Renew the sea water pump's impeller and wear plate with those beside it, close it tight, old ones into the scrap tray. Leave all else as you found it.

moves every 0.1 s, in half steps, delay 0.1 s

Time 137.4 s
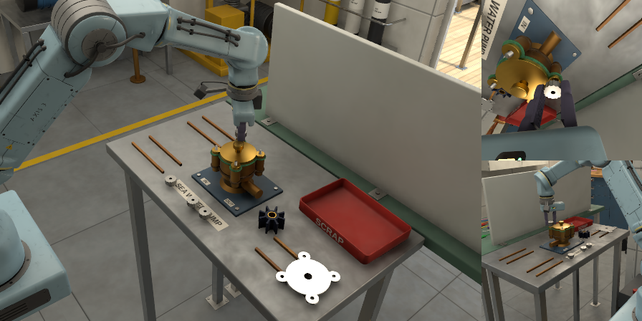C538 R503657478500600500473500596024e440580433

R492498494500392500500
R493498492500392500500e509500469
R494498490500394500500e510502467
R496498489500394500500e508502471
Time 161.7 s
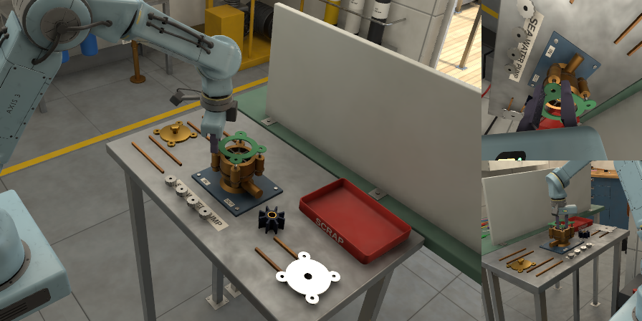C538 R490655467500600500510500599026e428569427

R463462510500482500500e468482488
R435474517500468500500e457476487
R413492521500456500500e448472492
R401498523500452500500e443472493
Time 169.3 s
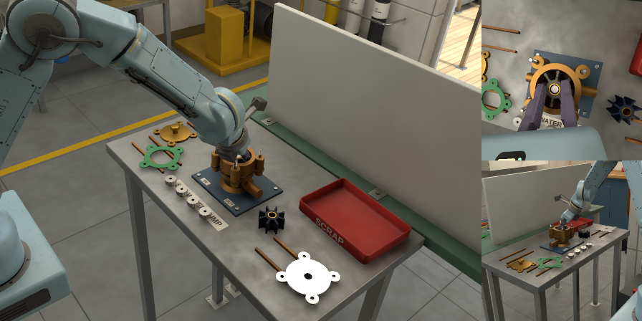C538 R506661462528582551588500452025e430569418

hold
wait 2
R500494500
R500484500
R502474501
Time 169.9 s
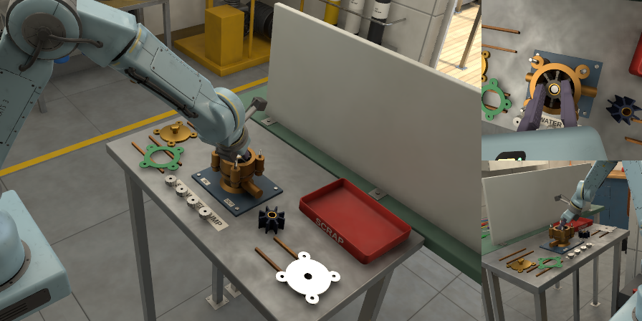C538 R506660462528582551588500452026e429569419

R500472500
R500472500
R500468500
R500468500
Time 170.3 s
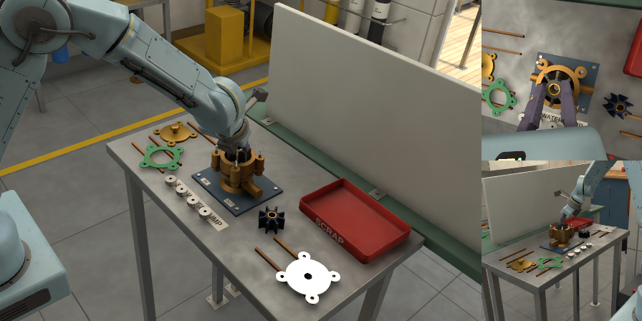C538 R506654462528582551588500452026e426567419

R500470500
R500470500
R503470499
R517470497500502500500
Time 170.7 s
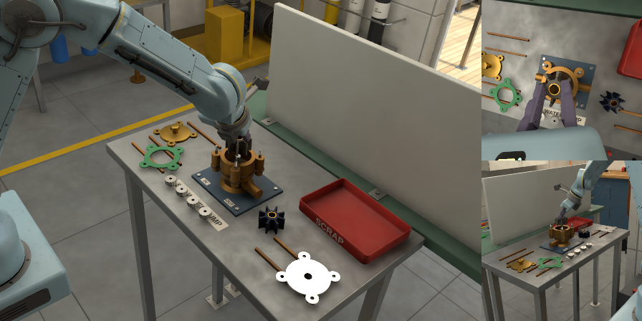C538 R506647462528582551588500452026e423565420

R538474492500506500500e514506498
R564484485500508500500e537520498
R586494481500512500500e554532505
R595500481500514500500e563540509
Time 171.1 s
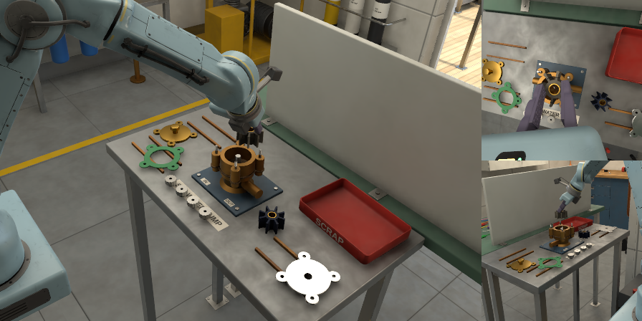C538 R517643460530582549585500448026e430569420

R598500480500514500500e565546508
R599500478500514500500
R601502477501516498500
R601506477501514498500
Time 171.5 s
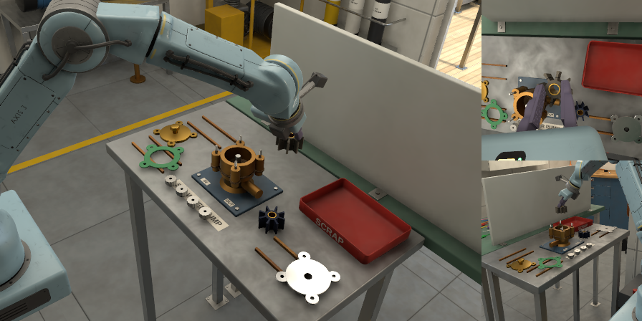C538 R538643455534582545579500439026e445581422

R596516479501512498500
R584542480500510500500
R571566484498506499500
R558580487
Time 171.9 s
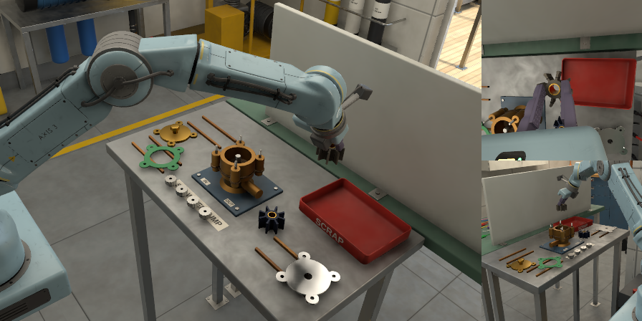C538 R558649451538582542574500433026e460598423

R547580490501500498500
R533562492
R522544496
R510520498
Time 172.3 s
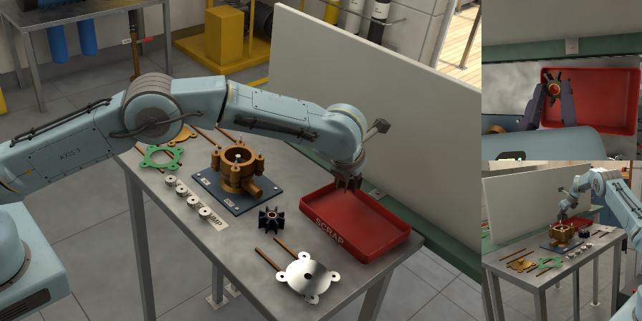C538 R567665449539582542574500432026e467612422

hold
hold
hold
hold
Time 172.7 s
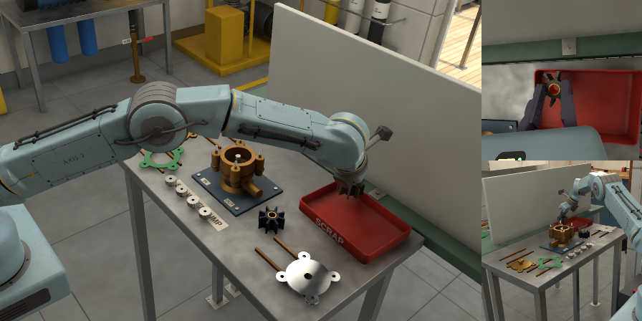C538 R568666449539582542574500432026e468612422

R490512502
R483524503
R488534501
R496536498
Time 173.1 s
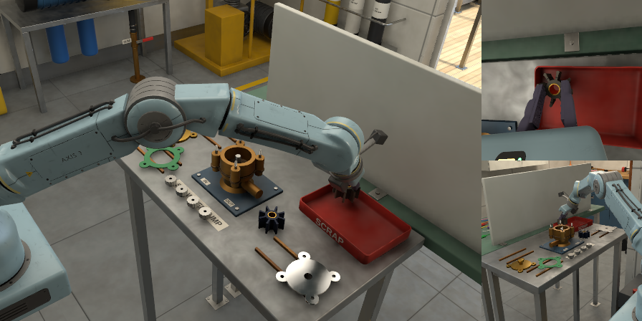C538 R566671449539582542574500432026e467610422

R501524498
hold
hold
hold
R499500502500502500510
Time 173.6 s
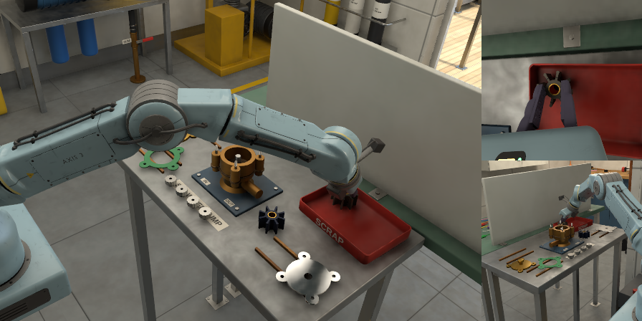C538 R566674449539582542574500432026e467612422

R499500502500502500508
R500500500500500500500
hold
hold
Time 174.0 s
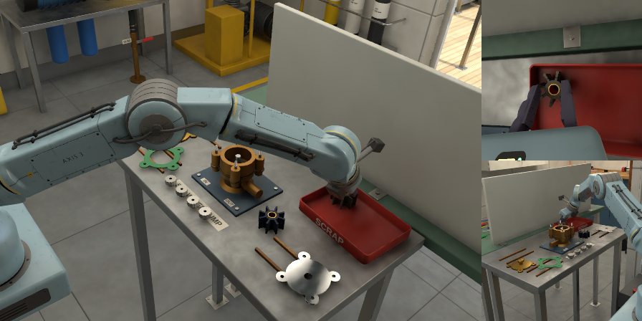C538 R566674449539582542573500432034e467611422

R501496498
R502494496
R502488496
R503484499
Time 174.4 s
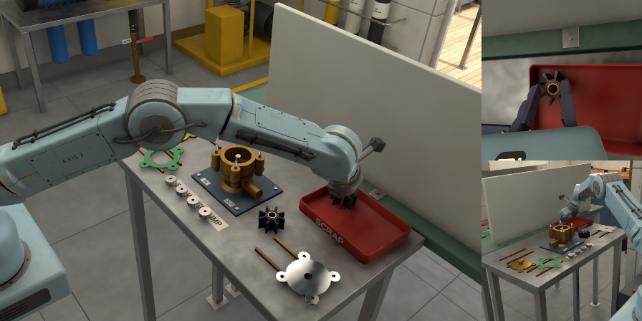C538 R566673448539582542573500432034e467611422

R502488501
R500496500
hold
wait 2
R500478500
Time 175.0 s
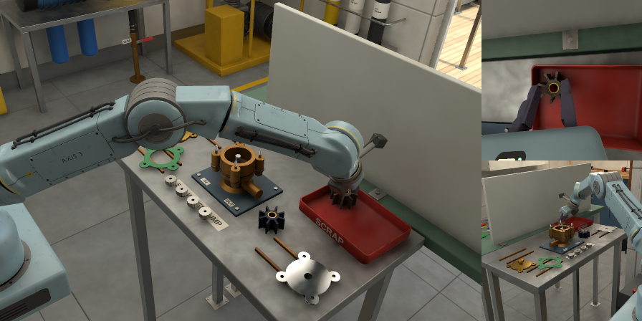C538 R566671448539582542573500432034e467611422

R500452500
R497426501500498500500
R492414503499492502500
R472426511494468504500
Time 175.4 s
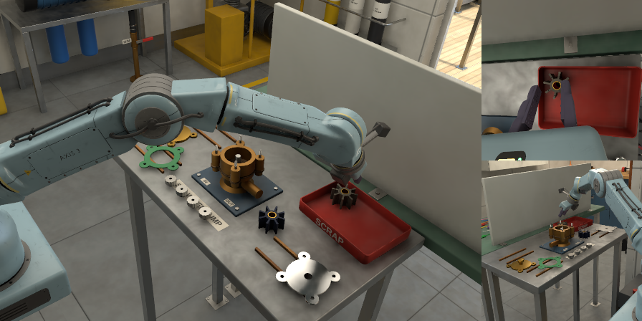C538 R566659449538582542574500433034e465607422

R451454518490446506497
R440480521487434507500
R435494521486428506500
R435504521487428504500
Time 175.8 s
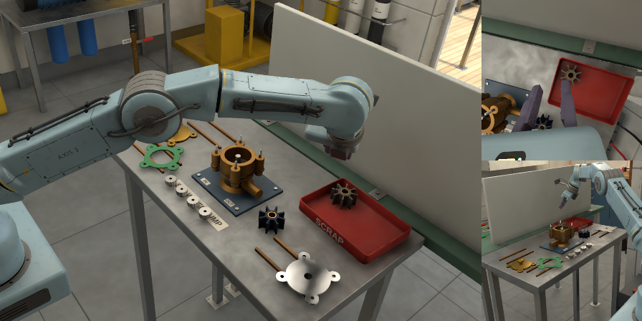C538 R555650452517587547595499468031e466608422

R435506521487426503500
R434504520486426502500
R436504519485428499496
R436504519484428496500
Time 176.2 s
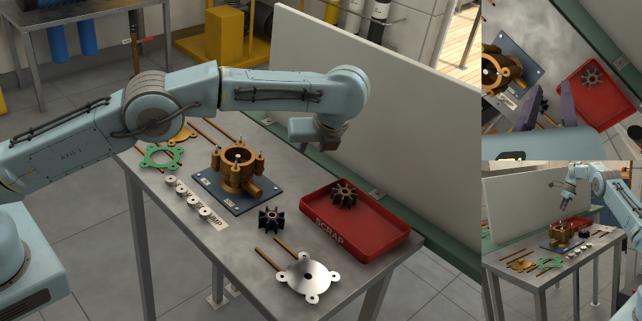C538 R541650456491592539598500522031e464607425

R439502518485428495496
R440502517488428494500
R440504517489428490500e467452512
R440502517490426488500
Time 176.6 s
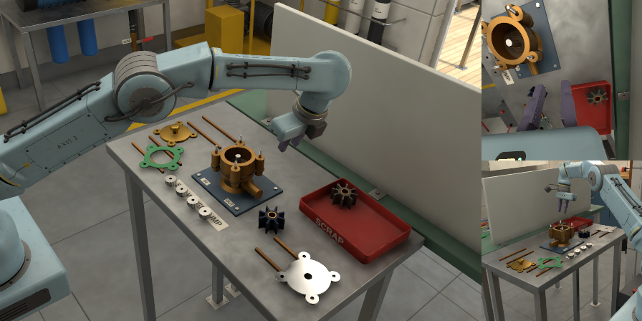C538 R528651460480596521572500569026e458598430

R442500517490428488497
R446500518493430487500
R446500518496430487500
R444500518497428487500
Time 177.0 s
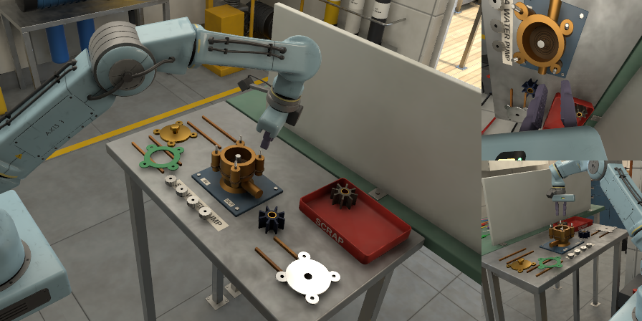C538 R516651464483598505525500597023e448587432

R444500521498428486497
R448500518501430485500
R447502520503432486500
R450514519505434487500
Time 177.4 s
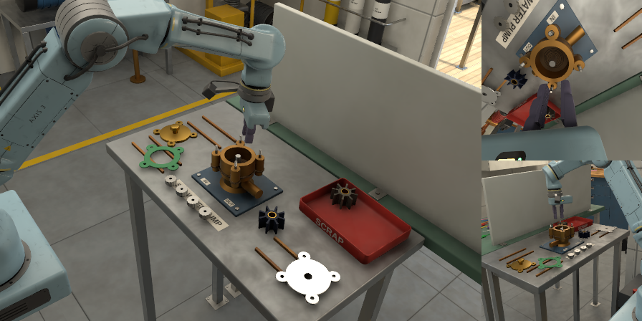C538 R502651469495600497464500593020e438577431

R452526518505438489500
R471536512505462496500
R488538505503484499500
R497524501
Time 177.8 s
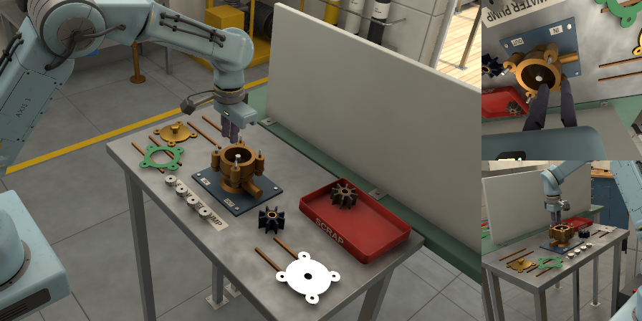C538 R496659471500600500437500578020e435574429

hold
R500500500
hold
hold
hold
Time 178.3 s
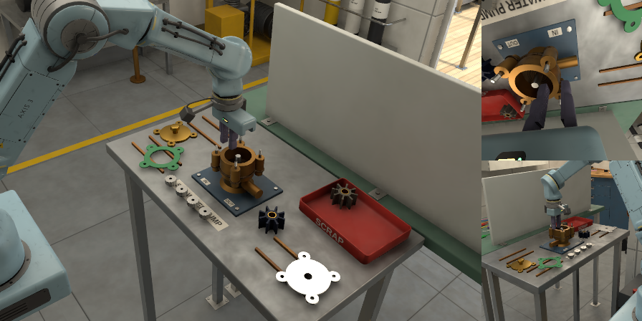C538 R495659471500600500437500578020e435574429

hold
R502520501
R502538501500500500495
R502540496
R504532493e516510495
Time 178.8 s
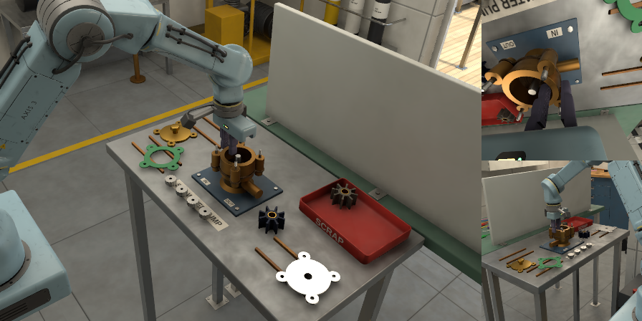C538 R496666471500600500437500578015e437576430

R505518496e512508495
Re504502497
hold
R500500500500500500485
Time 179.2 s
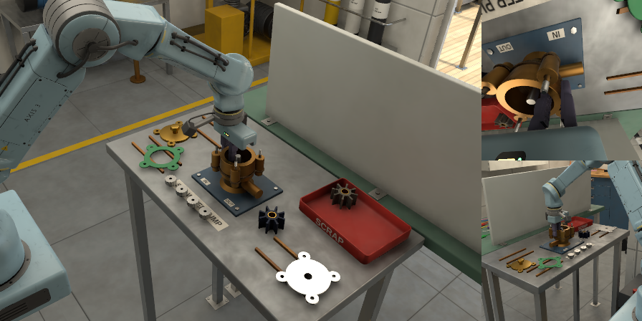C538 R496668471500600500437500578015e439577429

hold
hold
hold
hold
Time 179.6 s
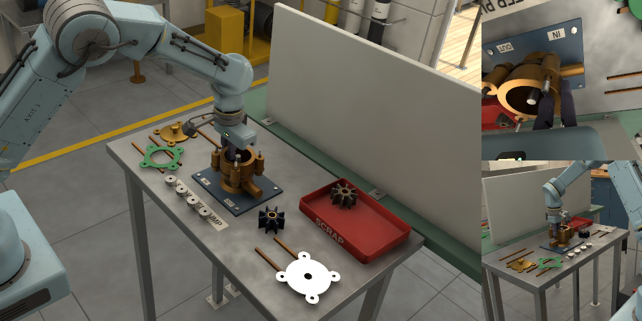C538 R496668471500600500437500578010e439577429

hold
hold
hold
R500486500
R500472500
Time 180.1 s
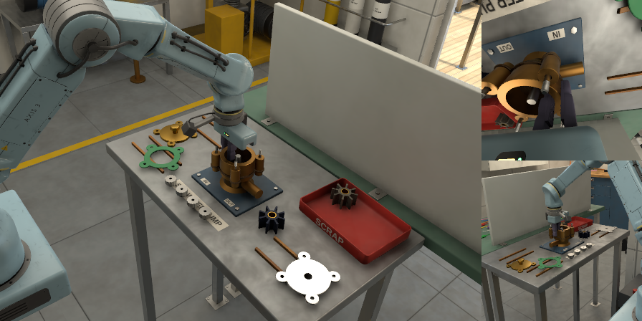C538 R496668471499600500437500578010e439577429

R500458500
R500456500
R500454500
R500454500
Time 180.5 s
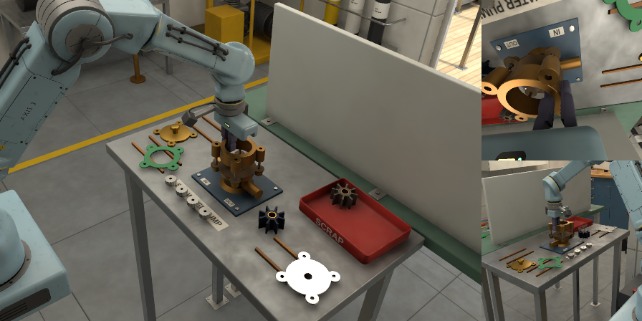C538 R496659471499600501437499578010e436575428

R500456500
R498458504
R494456517
R489458539
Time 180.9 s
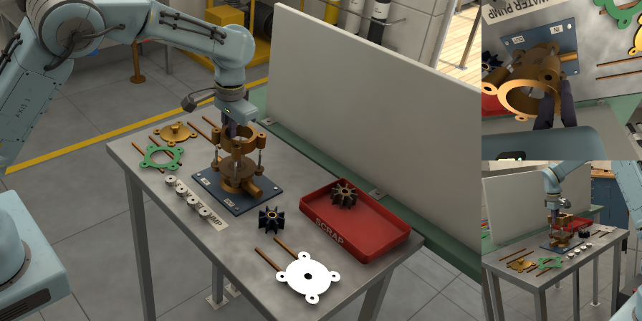C538 R496651472499600501437499578010e433573428

R482472567
R474488590
R472496603
R472496604
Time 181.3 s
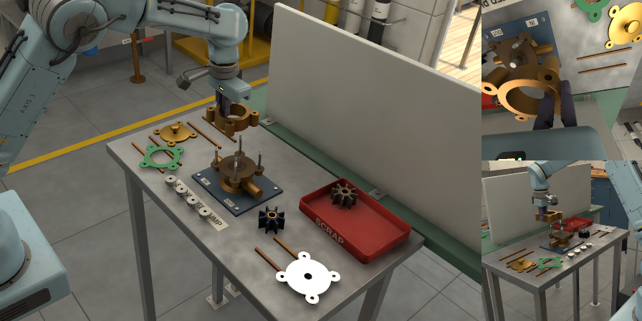C538 R491648491499600500437499578010e433575438

R472496604
R471500602
R473522592
R481548573e515540550
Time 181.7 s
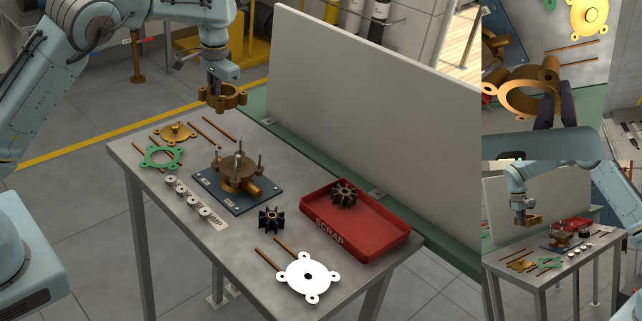C538 R485650513499600500437499578010e434582451

R490576542e519536532
R495592513e521530520
R498596499
R502588496
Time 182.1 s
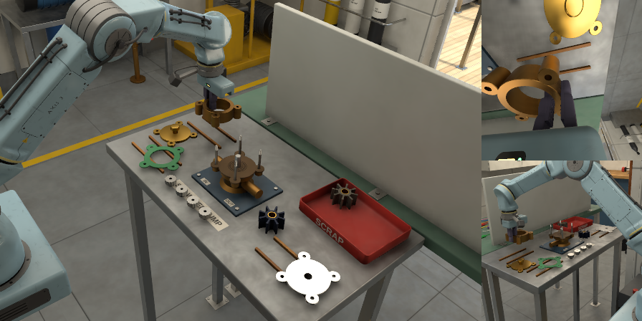C538 R483670519499600501437499578010e439590457

R502562496
R500534496
R499510497
hold
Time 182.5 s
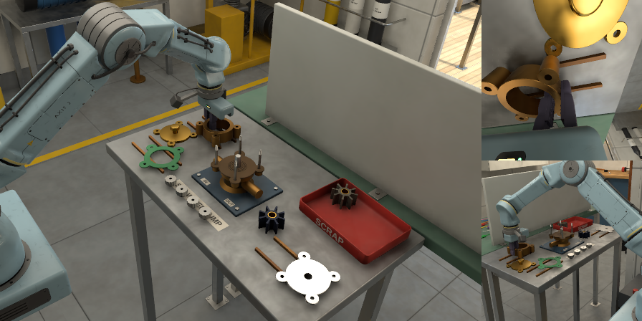C538 R483680519500600500437500578010e441593459

hold
R500494500
R500494500500500500500
hold
hold
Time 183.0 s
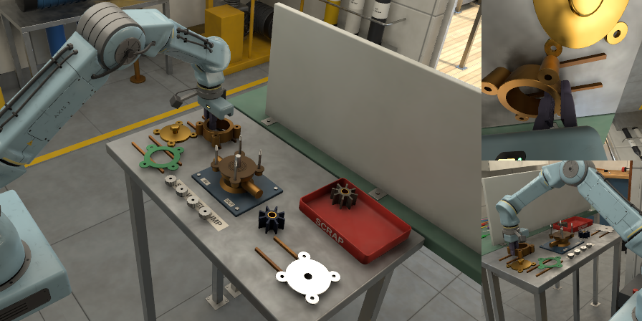C538 R484680519500600501437500578010e441593458

R500500500500500500510
R500500500500500500509
hold
hold
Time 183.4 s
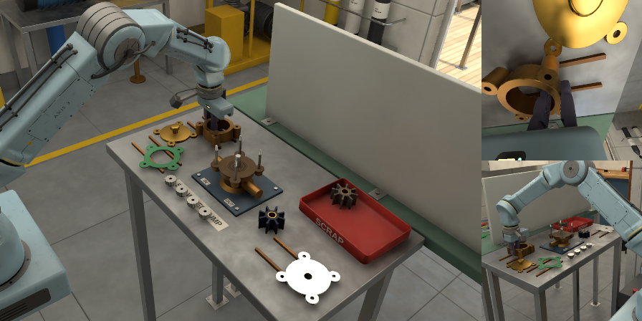C538 R484680519500600501437499578019e441593458

hold
hold
R497480501498500499500
R495454502
R495422502
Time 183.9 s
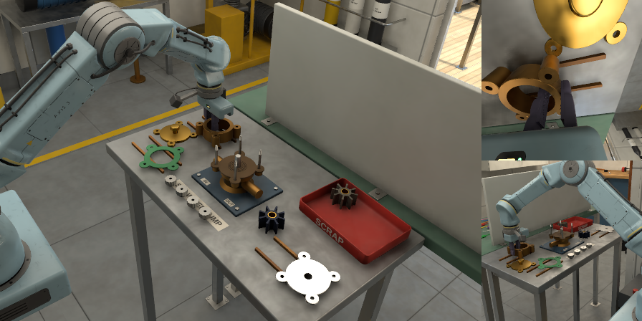C538 R483677519500600500437500578019e440591458

R499404497499502502500
R506402480498518504500
R510422458495538506503
R517454437494558512500
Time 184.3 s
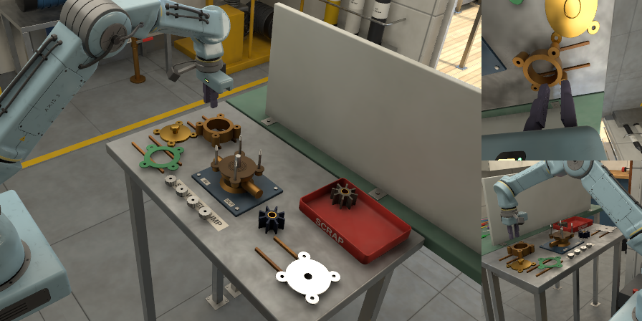C538 R483657516499600499445500584019e435584454

R521484423495570515504
R525500416495576518500
R521500419498576517500
R521500419500576518500
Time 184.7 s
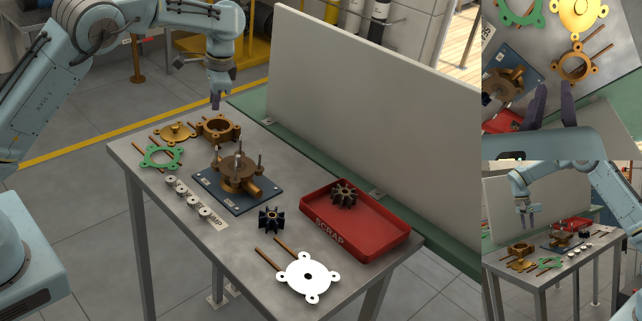C538 R488653499486599499496500600024e436581446

R522500421503574517503
R525500421505574516500e508486445
R525498421508576515500
R524498422511574514500
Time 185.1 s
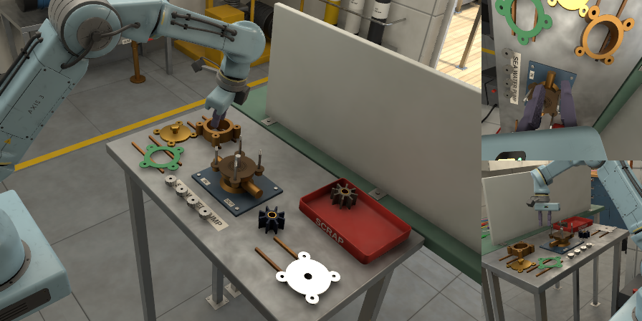C538 R493653482478597513551500586027e437577435

R526500423512576513503
R528498422513576509500
R528498422516576508500
R528500422517574506500
